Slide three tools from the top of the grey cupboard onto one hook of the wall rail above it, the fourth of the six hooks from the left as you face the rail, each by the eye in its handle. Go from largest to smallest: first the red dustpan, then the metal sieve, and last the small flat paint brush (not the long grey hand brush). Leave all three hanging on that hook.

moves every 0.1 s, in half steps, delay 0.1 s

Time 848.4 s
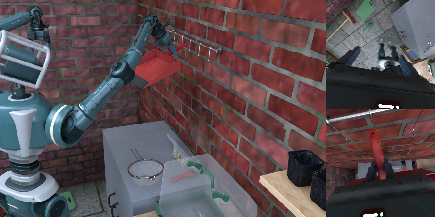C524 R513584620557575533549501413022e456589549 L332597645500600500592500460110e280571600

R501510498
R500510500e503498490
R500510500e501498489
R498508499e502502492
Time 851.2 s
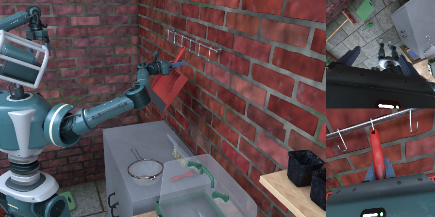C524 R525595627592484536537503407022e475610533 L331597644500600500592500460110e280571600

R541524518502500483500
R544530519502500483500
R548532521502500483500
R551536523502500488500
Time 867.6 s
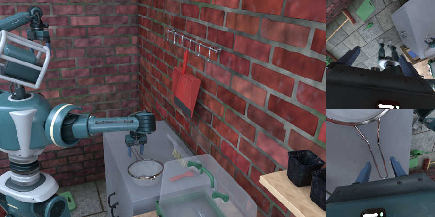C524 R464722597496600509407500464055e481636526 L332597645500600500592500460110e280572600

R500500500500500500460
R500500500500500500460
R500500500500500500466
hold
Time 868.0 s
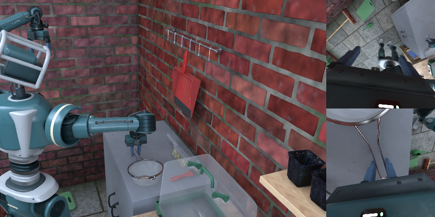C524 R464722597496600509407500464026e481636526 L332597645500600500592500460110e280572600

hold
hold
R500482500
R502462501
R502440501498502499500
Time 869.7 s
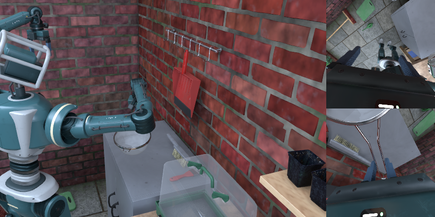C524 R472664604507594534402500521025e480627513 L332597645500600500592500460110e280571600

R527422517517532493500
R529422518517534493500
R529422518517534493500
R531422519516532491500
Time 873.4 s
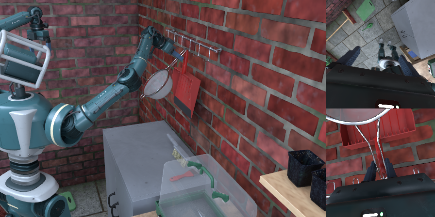C524 R521591626575559530463500593025e463596547 L332597645500600500592500460110e280571600

R506510501506500485500
R510512503508500481500
R511512504510500478500
R511512504508500477500
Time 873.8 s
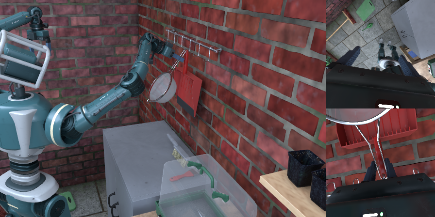C524 R523592626582546533463500593026e467599542 L332597645500600500592500460110e280571600

R511510504508500477500e512512477
R511510504509500480500e511510481
R510510503507500483500
R508508502504500489500
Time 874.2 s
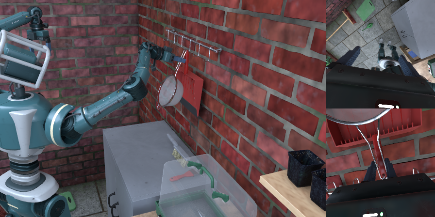C524 R525593627589528536463500593025e470602537 L332597645500600500592500460110e280571600

R505508503502500492500
R504508502
hold
hold
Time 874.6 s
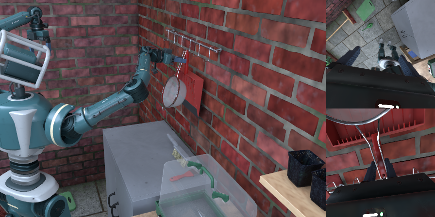C524 R526593627591521537463500593025e472604536 L332597644500600500592500460110e280571600

R502508501499500502526
hold
hold
hold
hold
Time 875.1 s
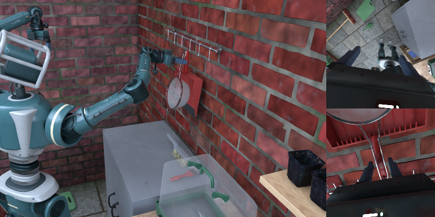C524 R526594628591522537462500593047e472604536 L332597645500600500592500460110e280571600

hold
R491498495
R470492488
R448486478
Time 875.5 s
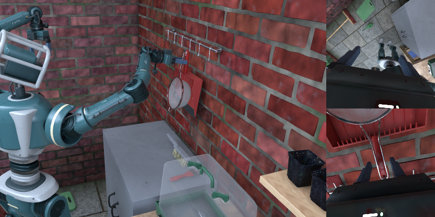C524 R526594627590522537462500593051e472604535 L332597645500600500592500460110e280571600

R429484471
R426500460498502504500e499492468
R430528448497500510500e504500459
R444560440492500519500
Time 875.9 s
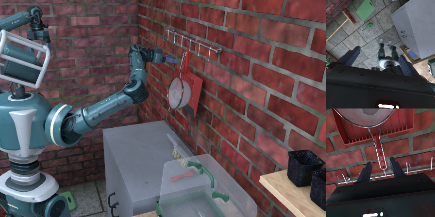C524 R512592621590523536463500593051e472602530 L332597645500600500592500460110e280571600

R460584435487498527500
R476596435486498534500
R486602438485498535500
R492606439484498537500e515548451
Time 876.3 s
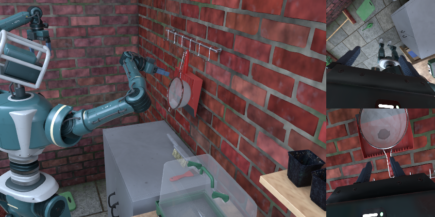C524 R502608608584541536461500592051e475609519 L332597645500600500592500460110e280572600

R498606442484498537500e511546451
R501604444483498536500
R503606445483498536500
R506606447484498534500
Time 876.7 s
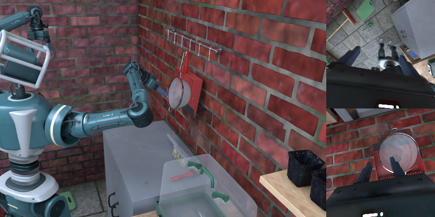C524 R501631595569565531459500591051e478620509 L332597644500600500592500460110e280572600

R511604447484498534500
R513604448484498534500
R513602450484498534500
R517602452484498534500
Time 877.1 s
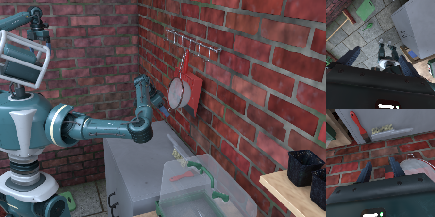C524 R503654583549584523457500590051e478632500 L332597645500600500592500460110e280572600

R519602453484498534500
R522600455484498534500
R526600457482498533500
R531600460483496532500
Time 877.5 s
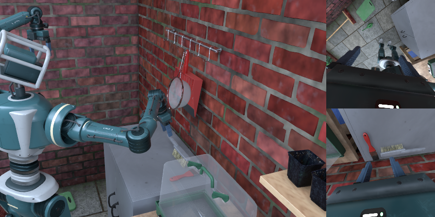C524 R507676573525596513456500590051e477638495 L332597645500600500592500460110e280572600

R535596462483496532500
R541592467483498532500
R547588476484498530500
R550578488488498523500
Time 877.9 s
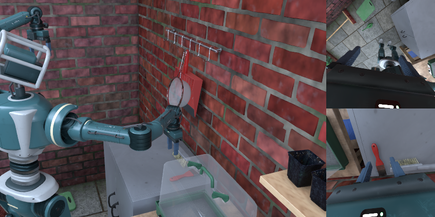C524 R515697565501600500453500588051e479637500 L332597644500600500592500460110e280572600

R549562497492500514500
R542542502496500507500
R531524506
R520510504
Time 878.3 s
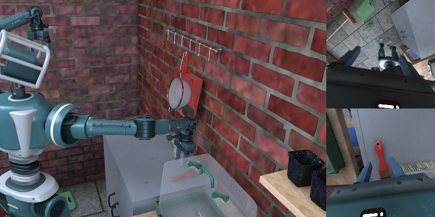C524 R525711564487599493452500588051e481636516 L332597645500600500592500460110e280572600

R510504503
hold
hold
hold
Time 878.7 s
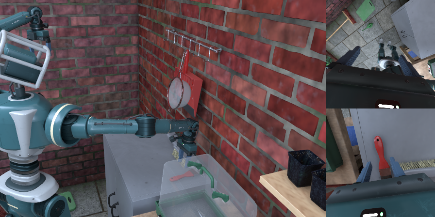C524 R527713565488599493452500588051e482637519 L332597645500600500592500460110e280572600

hold
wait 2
R503518499
R503536499
R502552501
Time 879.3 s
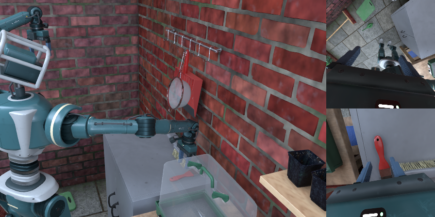C524 R528715565488599493453500588051e482637520 L332597645500600500592500460110e280571600

R499560502
R498560499
R496552498
R496540498
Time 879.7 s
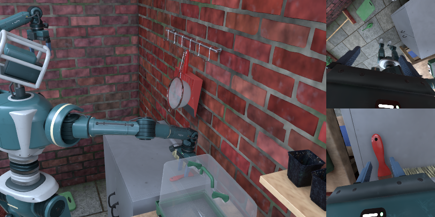C524 R527728565488599493453500588051e482642524 L332597645500600500592500460110e280572600

R496528498
R498514499
hold
hold
